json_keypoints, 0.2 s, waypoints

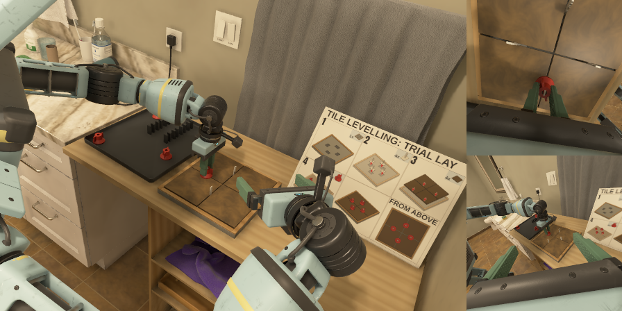R 540 -314 324, 23 92 -31, 97 -26 -4, 110. L 623 65 47, 0 0 -100, -89 -46 0, 20. Base. Camera 168 -695 752, 47 66 -59, 85 -50 13
{"right": {"points": [511.9, -424.7, 361.2, 477.2, -297.3, 326.8, 602.7, -330.8, 321.6]}, "left": {"points": [623.7, 64.3, 166.8, 605.3, 55.4, 46.8, 641.1, 73.8, 46.7]}, "base": [0.0, 0.0, 0.000]}

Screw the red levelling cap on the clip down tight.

{"right": {"points": [512.1, -424.4, 361.2, 477.5, -297.0, 326.8, 602.9, -330.7, 321.4]}, "left": {"points": [624.7, 62.6, 166.7, 614.8, 59.4, 46.8, 633.5, 66.4, 46.7]}, "base": [-0.2, 0.2, 0.000]}
